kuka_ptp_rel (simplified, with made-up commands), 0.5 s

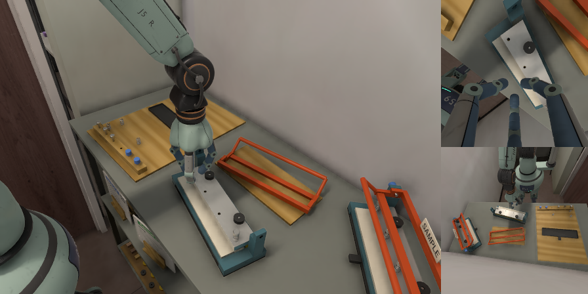R joints 12 16 124 1 35 61, 374 -82 134, -1 -1 -100, 29 -96 1, 26, tips 0 -21 146, 18 10 147, -18 11 147. Torso joints 304. Base. Camera 97 -504 614, 50 59 -63, 77 -63 3

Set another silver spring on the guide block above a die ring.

PTP_REL {A1 -17.06, A2 -0.38, A3 0.58, A4 -2.49, A5 -0.41, A6 19.68}
